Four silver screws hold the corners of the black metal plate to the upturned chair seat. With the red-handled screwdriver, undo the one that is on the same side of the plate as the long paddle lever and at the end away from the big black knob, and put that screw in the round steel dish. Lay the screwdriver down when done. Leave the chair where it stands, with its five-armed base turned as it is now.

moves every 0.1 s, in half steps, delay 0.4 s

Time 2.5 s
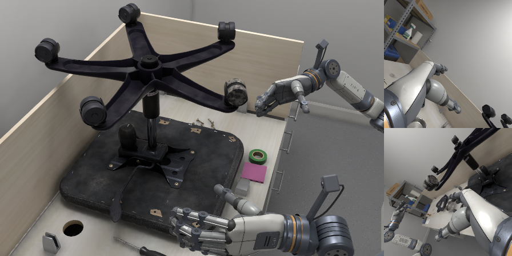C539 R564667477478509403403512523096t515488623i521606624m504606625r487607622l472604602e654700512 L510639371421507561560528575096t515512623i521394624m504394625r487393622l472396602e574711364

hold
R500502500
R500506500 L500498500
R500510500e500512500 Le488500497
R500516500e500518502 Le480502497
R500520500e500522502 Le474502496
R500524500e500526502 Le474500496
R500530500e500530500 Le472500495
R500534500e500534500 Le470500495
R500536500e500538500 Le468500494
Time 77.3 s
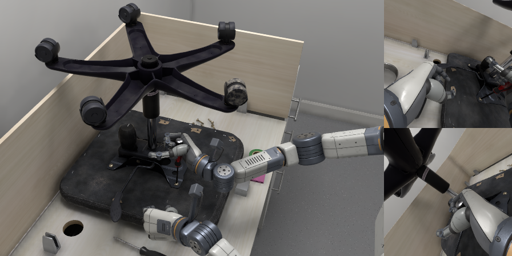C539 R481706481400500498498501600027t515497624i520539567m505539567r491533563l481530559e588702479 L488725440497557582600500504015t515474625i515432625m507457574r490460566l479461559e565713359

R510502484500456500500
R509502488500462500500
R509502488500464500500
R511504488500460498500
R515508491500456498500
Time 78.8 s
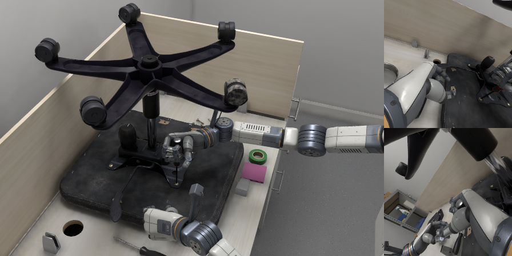C539 R492706465472501404404499528026t515498624i520540566m506539566r491533563l481531559e593703488 L488725440497557582600500504015t515474625i515432625m507457574r490460566l479461559e565714359

hold
hold
Ri500498503m500500506r500500507l501501506
Rt500498500i500499504l501501507
R502506500t500499500i501499504m500501507r500501508l501501507
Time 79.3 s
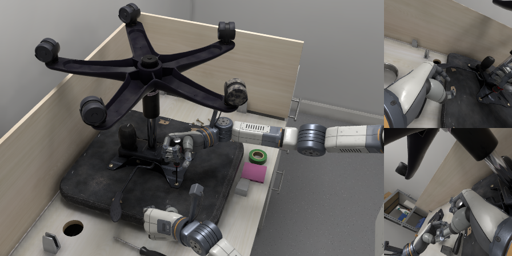C539 R492706465472501404404500528027t515498624i520540566m506539566r491533563l481531558e592702488 L488725440497557582600500504015t515474625i515432625m507457574r490460566l479461559e565714359

Ri500498503m500500506r500499505l501502507
Rt500501500m500498503r500498503l502500504
Ri499497501m500496501r500497501l502499501
Rt500499500i499498502m500496501r500497502l502499502
Rt500499500i500498502m500497502r500498502l501500502
Rt500501500i500498503m500498503l501502501
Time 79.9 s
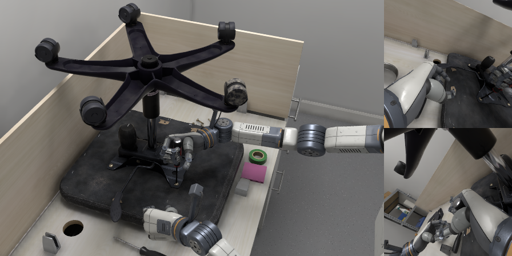C539 R492707465473501404404500527027t515497624i521538571m506539574r491534572l481531567e593702488 L488726440497557582600500504015t515474625i515432625m507457574r490460566l479461559e565714359

Rt500501500i500498503m500499503r499500500
Ri500499503
Rt500499500i500499503
R498502501500502500500t500499500i500499503
R493502504500518500500t500500499i500499503
R486502507500534500500t500501500
R488500507500538500500
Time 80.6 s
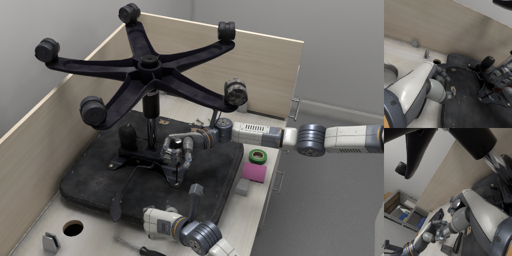C539 R492707465473500404404500527021t515498624i520533577m506534580r491530575l481532570e592702488 L488725440497557582600500504015t515474625i515432625m507457574r490460566l479461559e565713359

R490498508500532500500t500500501
R492500508500528500500t500499500
R492500508500528500500t500499500
R490498506500528502500
R489494502500526502500t500498499
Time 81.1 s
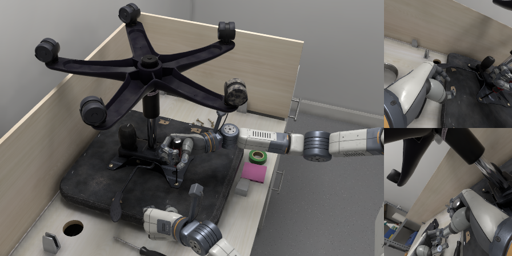C539 R488707467450500413413500550020t515498625i520532580m506534580r491530575l481532570e600711490 L488725440497557582600500504015t515474625i515432625m507457574r490460566l479461559e565713359

R493494504500526502500t500499500e490438549
R496500516498526501500t500501500
R494508515499526498500t500499500e488464514
R493502511500526498500t500499500
R494500509502526500500t500501500
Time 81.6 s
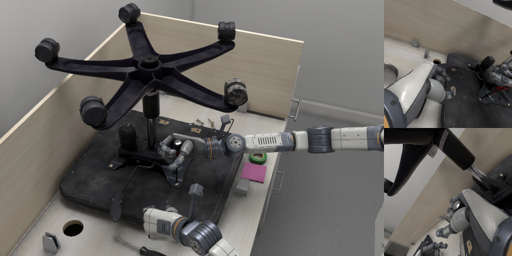C539 R485706469430499428428499570022t515496624i520532580m506534580r491530575l481532570e601704499 L488726440497557582600500504015t515474625i515432625m507457574r490460566l479461559e565714359

R494502507500526500500
R490500514500544500500
R490500524500564500500t500499500
R493502529498574500500t500500499e455508421
R497502530498574500500t500501500e453500406
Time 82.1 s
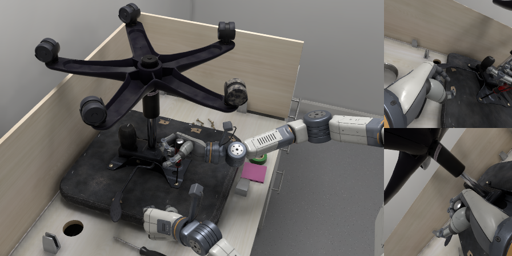C539 R483707473416499445445499584022t515496624i520532580m506534580r491530575l481532570e599699500 L488725440497557582600500504015t515474625i515432625m507457574r490460566l479461559e565714359

R500500525500566500500t500501500e455494398
R503500519500552500500t500499500e463488407
R505500512500532500500t500499500
R503500505500514500500t500499500
Rt500501500
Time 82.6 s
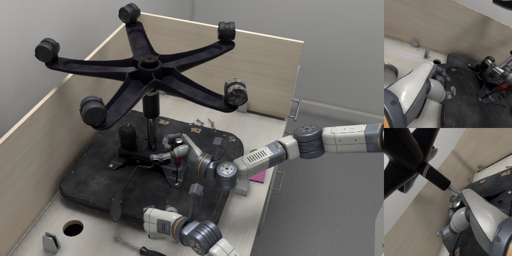C539 R481707483400500506506500600020t515498624i520532580m506534580r491530575l481532570e587700479 L488725440497557582600500504015t515474625i515432625m507457574r490460566l479461559e565714359

Rt500501500
Ri500501496m500501495r500501495l501501496
Rt498505501i499500496m500499493r500499492l501499493
Rt498518503i499501496m500499493r500499492
Rt498526502i500501496m500500494r500500494l501499493
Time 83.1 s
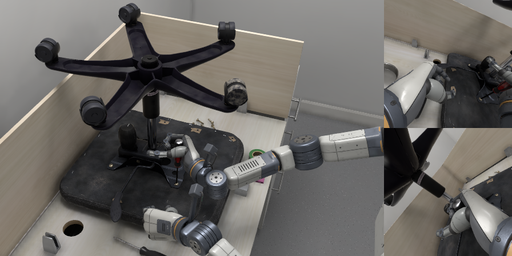C539 R482707485402500521521500598021t515497624i520532580m506534580r491530575l481532570e584698471 L488725440497557582600500504015t515474625i515432625m507457574r490460566l479461559e565713359

Rt501530500r500501496l502500493
Rt506532495i500501497m500502497r500502496l502500493
Rt506531492i500502497m500502497l502501493
Rt506530489i500501496m500502497r499502497l502501494
Rt506528486i500501496m500502497r499502497
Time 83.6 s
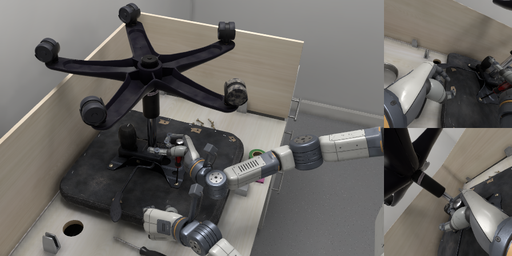C539 R482707485402499521521500598000t513521627i519534574m506534570r491530566l481531563e584698470 L488725440497557582600500504015t515474625i515432625m507457574r490460566l479461559e565713359

Rt505526483i500501495m500502497r499502497
Rt505524481m500502497r499502497
Rt503522480i500501495m499502497r499502497
hold
Rt500508495i500500496m500502497r499502497l499502499
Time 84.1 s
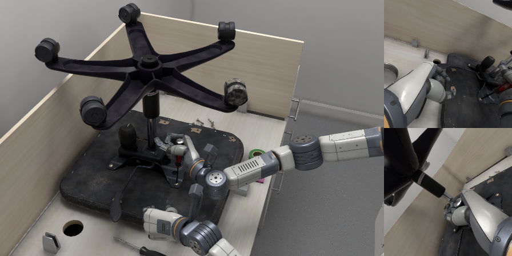C539 R482707485402499521521500598000t519553616i520538571m506537567r491532564l482530562e584698470 L488725440497557582600500504015t515474625i515432625m507457574r490460566l479461559e565713359

Rt502514491i500500495r499502496l498502499
Ri500500494
Rt502515489r499501495
Rt502514490i500500494m500502496r499501494l499501499
hold
Ri501500494m500501495r499501493l498501499
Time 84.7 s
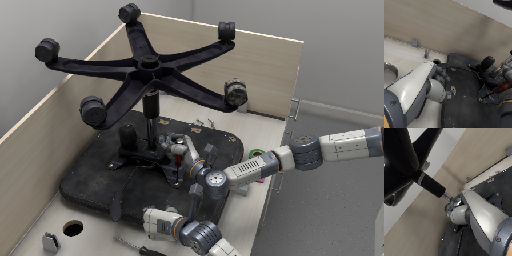C539 R482707485402499520520500598000t519563607i521543567m506539566r491533564l480532563e584698470 L488725440497557582600500504015t515474625i515432625m507457574r490460566l479461559e565713359

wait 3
R500502498
R500508498
R502514500
R502520500499500498500
R501524502
R501528502
hold
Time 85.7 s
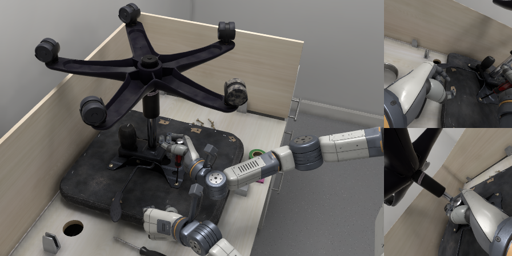C539 R482707484402499520520500598000t519564607i521544567m506539565r490533563l478532563e584698470 L488725440497557582600500504015t515474625i515432625m507457574r490460566l479461559e565713359

R503528503
hold
hold
R503528495500480502500
R503526488500458502500e538540581
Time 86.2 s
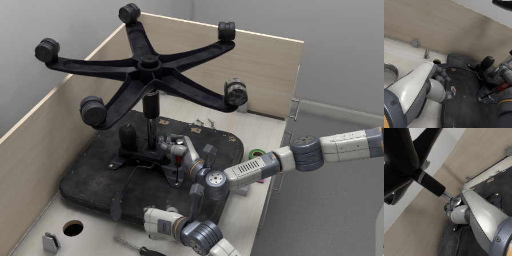C539 R481707484402500520520500598000t519564607i522544567m506539565r490533563l478533563e584698469 L488725440497557582600500504015t515474625i515432625m507457574r490460566l479461559e565713359

R504526484499450504500
R505526481501448504500t500513490i499497497m500500498r500502496
R505524479501442502500i498496498m499500497r501503499l499501499
R507522479499436504500t499513490i497495498m499499494r501505502
R512520476499432504500i497495498m499499493l498501500
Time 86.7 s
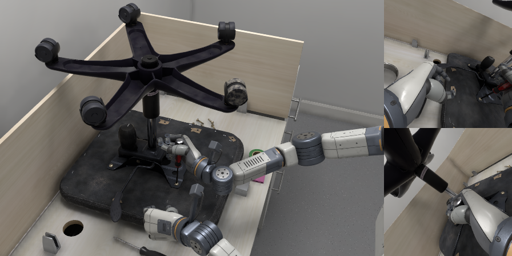C539 R481708481400500498498500600000t519565607i522546566m506541566r490532561l478533563e589702481 L488725440497557582600500504015t515474625i515432625m507457574r490460566l479461559e565714359

R517520473501428502500i498495498m499499493r500504500
R515524481502446500500t500514490i500496497r499502497l499501500
R512524493500472498500
Rt503515490i502500494m501495495r499501494
Ri502500494m501495496r499500493l499501500
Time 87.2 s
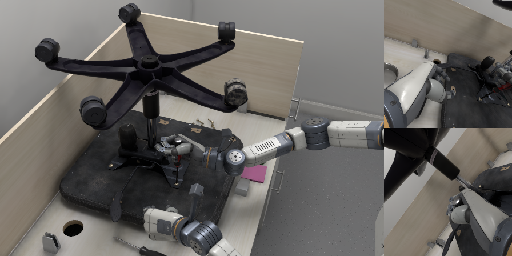C539 R483708473412499452452499588000t517564607i520545568m505544569r491535564l476534563e597702495 L488725440497557582600500504015t515474625i515432625m507457574r490460566l479461559e565714359

Rt503514490i502500494m502497495r498500493
Rt503514490i502500494m502499494r498500493l499501499
R504520501i501500494m501500493l499502499
R506518499496492501500t502514491i500500494m500500493r500501493
R508516494498484501500
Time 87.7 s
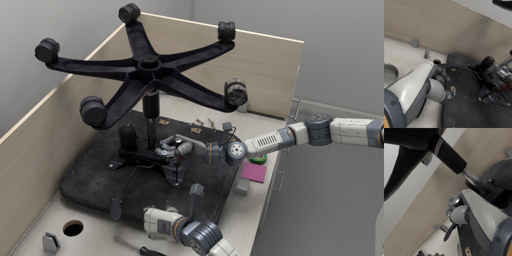C539 R484708471422500438438498578000t518563609i521543568m506540568r490535563l475535563e600701499 L488725440497557582600500504015t515474625i515432625m507457574r490460566l479461559e565714359

R511512490498478501500e519548480
R510518494499480498500e522568462
R511520498499482496500t501514490i498499495m499502497r501503498e518570451
R515520497500480498500i498500495m498503498l499501499e513554456
R519518497500478502500t500514490m497503497r502502497l499502499e510534469
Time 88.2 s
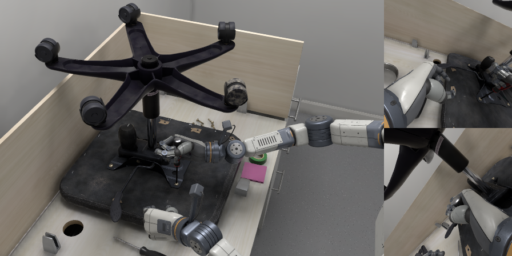C539 R485708469428499430430498572000t518563609i522544568m506539565r490534562l474536563e601705497 L488725440497557582600500504015t515474625i515432625m507457574r490460566l479461559e565713359

R515516496498478501500t501513491i499500494m497502496r501501494l498502499
R514516495500472500500t502513491m498501494r501500493
R518516494500462498500t505512492i500499495m500500494r500500493e481484495
R522514495500452500500e466462496
R521512497500454500500
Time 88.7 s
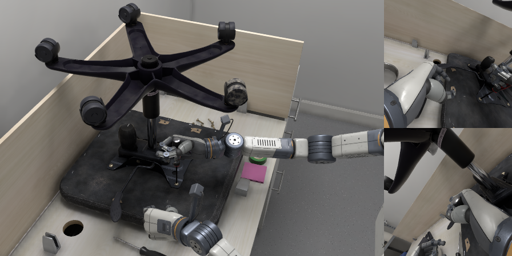C539 R487708468440499420420499560000t517565609i520545568m504541567r491536564l474538564e602713490 L488725440497557582600500504015t515474625i515432625m507457574r490460566l479461559e565713359

R515510499500470500500t501513491i501496497m503499496r498500493
Ri501495498m503498495l500501499
Rt500513491i501495499r497500493l500502499
Ri500495499m502499494
Rt488489507i500497501m501498503r499497502l501499502
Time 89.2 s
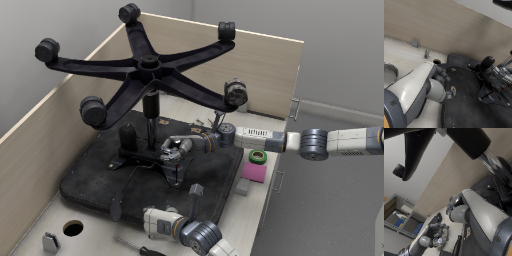C539 R491708465468499405405498532000t519565609i521547567m504541566r491536565l473538564e595707488 L488725440497557582600500504015t515474625i515432625m507457574r490460566l479461559e565714359

Rt483474512i500497502m501500506r500499505
Rt485477508i500498502m500501507r501501507l500498502
Rt492475505i500499504m500501507r502502508l500498501
Rt506469505i499499504m499500505r502501506l501496500
Rt506468504m499497502r501498503l502496499
Rt506468501i499498503m500496501r500497501l502496498
